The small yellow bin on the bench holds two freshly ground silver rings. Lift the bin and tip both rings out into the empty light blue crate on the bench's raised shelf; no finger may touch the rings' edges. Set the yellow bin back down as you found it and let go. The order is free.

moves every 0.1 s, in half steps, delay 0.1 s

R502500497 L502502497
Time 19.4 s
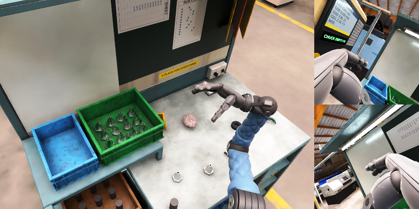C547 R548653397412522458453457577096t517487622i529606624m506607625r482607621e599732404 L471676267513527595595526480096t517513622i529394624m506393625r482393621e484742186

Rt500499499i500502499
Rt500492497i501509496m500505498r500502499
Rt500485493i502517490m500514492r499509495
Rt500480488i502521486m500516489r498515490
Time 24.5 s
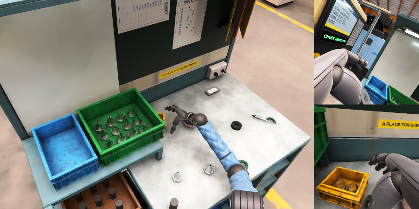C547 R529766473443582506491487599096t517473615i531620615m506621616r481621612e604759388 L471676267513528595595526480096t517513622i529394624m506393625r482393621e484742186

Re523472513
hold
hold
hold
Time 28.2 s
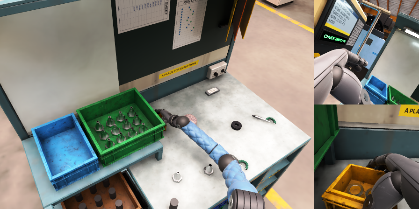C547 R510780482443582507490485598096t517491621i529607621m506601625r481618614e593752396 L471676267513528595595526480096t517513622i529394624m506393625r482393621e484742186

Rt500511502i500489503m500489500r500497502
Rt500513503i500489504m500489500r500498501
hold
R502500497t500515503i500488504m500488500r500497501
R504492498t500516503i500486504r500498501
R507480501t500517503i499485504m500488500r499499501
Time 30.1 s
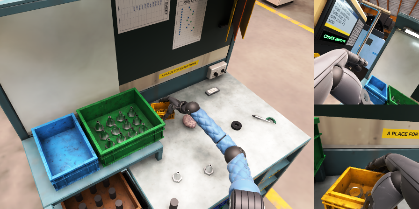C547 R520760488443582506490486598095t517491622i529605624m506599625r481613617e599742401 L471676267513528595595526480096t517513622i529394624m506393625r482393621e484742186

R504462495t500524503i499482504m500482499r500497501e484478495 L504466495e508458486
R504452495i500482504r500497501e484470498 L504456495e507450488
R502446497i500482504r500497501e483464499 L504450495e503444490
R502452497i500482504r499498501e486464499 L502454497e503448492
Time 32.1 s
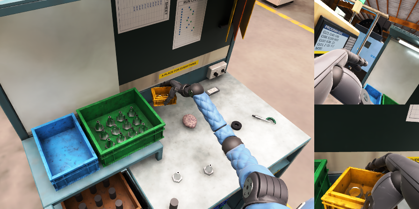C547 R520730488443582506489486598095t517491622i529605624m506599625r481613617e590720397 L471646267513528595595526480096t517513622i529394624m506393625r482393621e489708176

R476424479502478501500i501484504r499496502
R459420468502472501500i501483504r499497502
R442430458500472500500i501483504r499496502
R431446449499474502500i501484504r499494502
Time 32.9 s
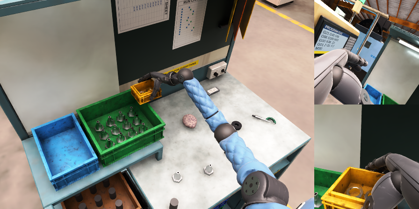C547 R494707470445582484454486588095t517490622i529605624m506599625r481612618e580706404 L471646267513528595595526480096t517513622i529394623m506393625r482393621e489708176

R415488440500478503500t498522503i501484504r499495502
R415490440500478500500i501484504r499496502
R415490440503480500500i501484504r499496502
R414490438508480499500i501484504r499495502
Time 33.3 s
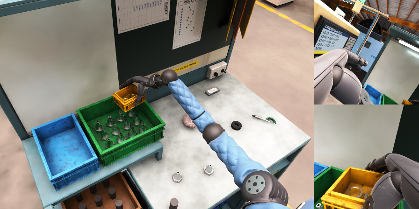C547 R475705457448582475440486579095t517490622i529605624m506599626r481612618e567704402 L471646267513528595595526480096t517513622i529394623m506393625r482393621e489708177

R415492437515480497500i501485504r499494502
R417494438523482493500i501485504r499494502
R419496438529482492500i501484504r499495502
R422496440531482493500i501484504r499496502
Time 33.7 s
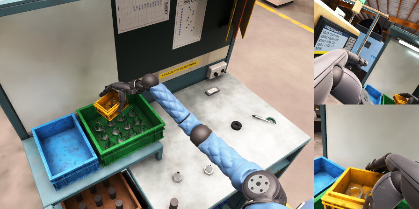C547 R456704444456587480428479566096t517490622i529606624m506599626r482611618e554702398 L471646267513528595595526480096t517513622i529394624m506393625r482393621e489708176

R430496443532484494500i501484504r499496502
R433494446532484494500i501485504r499495502
R438496447531484496500i502485504r499494502
R441498449532484497500i502485504r499494502
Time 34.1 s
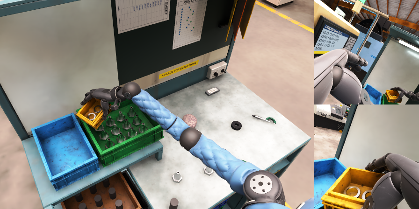C547 R439703433462592497419468549096t517490622i529606624m506599626r482612618e542699392 L471646267513528595595526480096t517513622i529394624m506393625r482393621e489708177

R444498452535490497500i502485504r499495502
R445498450535496497500i502485504r498496502
R450502451534498499500i502485504r498496502
R454506455537500498500i502485504r499495502
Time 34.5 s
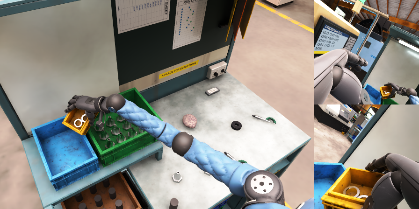C547 R426704423464591519415459534096t517490622i529606624m506599626r482611618e534699386 L471646267513528595595526480096t517513622i529394624m506393625r482393621e489708177

R459508458537500498500i502485504r499494502
R465510460537500498500i502485504r499494502
R473514464537500498500i502485504r498495502
R477518467535500497500i502485504r498496502
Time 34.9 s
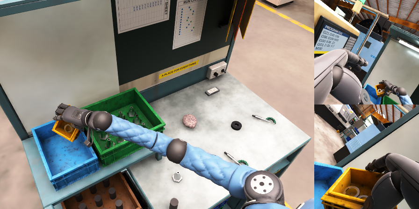C547 R417706416465583544415453522096t517490622i529606624m506599626r482611618e529700380 L471646267513528595595526480096t517513622i529394623m506393625r482393621e489708177

R482518471535500497500i502485504r498496502
R485520473537500498500i502485504r498495502
R488518473537500498500i502485504r498494503
R492518474535500497500i502485504r498494503
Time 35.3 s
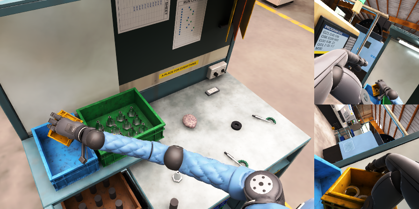C547 R412710411467568565414450508096t517490622i529606624m506599626r482611618e526704375 L471646267513528595595526480096t517513622i529394623m506393625r482393621e489708177

R497514475535500497500i502485504r498494503
R500510477537500498500t497523503i502485504r499492503
R502508478537500498500i502485504m500482499r499492503
R502506478535500497500t496523503i502485504r499492503
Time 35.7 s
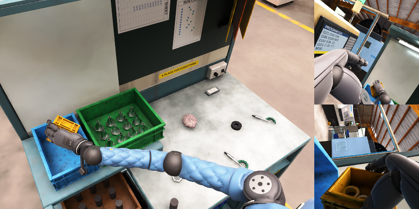C547 R411712407468548581413451494096t518490622i529606624m506598626r482611619e526709371 L471646267513528595595526480096t517513622i529394623m506393625r482393621e489708177

R502502478534500496500i503485504r498493503
R502502478532500497500i503485504r498493503
R502500481531500499500i503485504r498492503e493498492
R502500481530502498500i503486504r499491503
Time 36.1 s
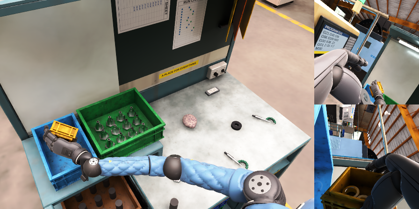C547 R411713403468527591412456482096t518490622i529606624m506598626r482611619e526712369 L471646267513528595595526480096t517513622i529394624m506393625r482393621e489708177

R503500482530502498500i503486504r499491503
R503502480531500496500t495523503i503486504r498493503
R502502481532500497500i503485504r498494502
R501504483531500499500i503486504r498493503
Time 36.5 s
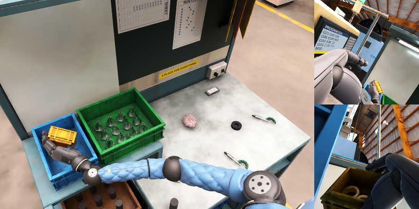C547 R410712400469505595411463473096t518490622i529606624m506598626r482611619e526712368 L471646267513528595595526480096t517513622i529394624m506393625r482393621e489708177

R502506481530500498500i503486504r498492503
R503504482530500498500i503486504r498493503
R504506485527500498500i503486504r498492503
R503506487521500499500i503486504r498492503
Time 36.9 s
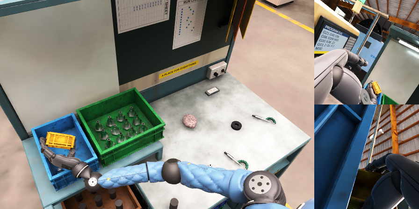C547 R410713396469484594411471465096t517489622i529606624m506598626r482611619e525713366 L471646267513528595595526480096t517513622i529394623m506393625r482393621e489708177

R502504491514500498500i503486504r498492503
Ri503486504r498492503
Ri504486504r498492503
Ri504486504r498492503
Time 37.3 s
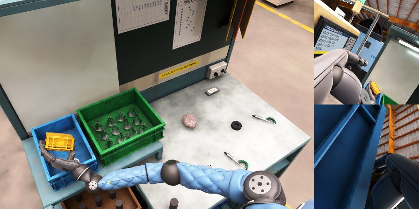C547 R410713395469476592410475463096t517489622i529606624m506598626r482611619e524714364 L471646267513528595595526480096t517513622i529394623m506393625r482393621e489708177

Ri504486504r498492503
Ri504486504r498492503
R505498496i504486504r498492503
Ri504486504r498492503
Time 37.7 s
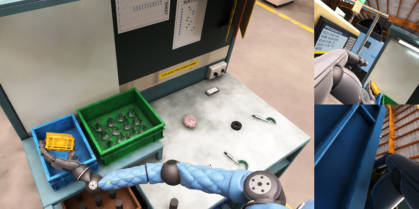C547 R410713395469476592410475463096t517489622i529606624m506598626r482611619e524714364 L471646267513528595595526480096t517513622i529394624m506393625r482393621e489708177

R505500496i504486504r498492503
Ri504486504r498492503
Ri504486504r498492503
Ri504487504r498492503
R509494502496500502500i504487504r498492503
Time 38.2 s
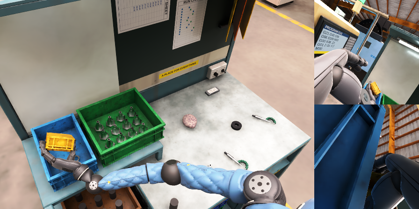C547 R410713395469476592410475463096t517489622i529606624m506598626r482611619e525714365 L471646267513528595595526480096t517513622i529394624m506393625r482393621e489708177

R523484513486500502500i504486504r498492503
R539474528476500502500i504487504r498492503
R553466539470500502500i504487504r498492503
R558462542468502503500t495523503i504487504r498492503
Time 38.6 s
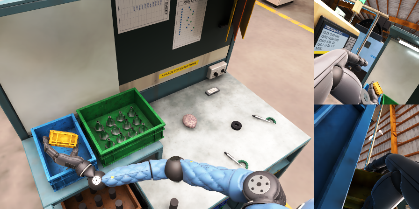C547 R414711399469486594411471466096t517489622i529606624m506598626r482611619e529715371 L471646267513528595595526480096t517513622i529394623m506393625r482393621e489708177

R558464542466506504500i504487504r498492503
R555468543466510504500i504487504r498492503e529488538
R557472544466512504500i505487504r498492503e524484534
R559472545465514506500i505487504r498492503
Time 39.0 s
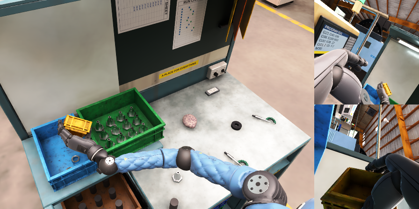C547 R427704409473510596410461478096t517489622i529606624m506598626r482611619e539714382 L471646267513528595595526480096t517513622i529394623m506393625r482393621e489708177

R560476547467514507500i505487504r498492503
R559482548468514506500i505487503r498492503
R560484549467514507500i505487504r498492503
R562486551467512510500i505487503r497492503
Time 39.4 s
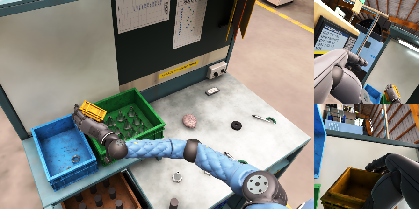C547 R440700420481534592411455499096t517489622i529605624m506598626r482611619e546712389 L471646267513528595595526480096t517513622i529394624m506393625r482393621e489708177

R564488552470512510500i505488503r497491503
R565490553470514510500t496523503i505487503r497491503
R565492553469514511500i505488503r497492503e536484525
R565494553467514513500i505488503r497493503
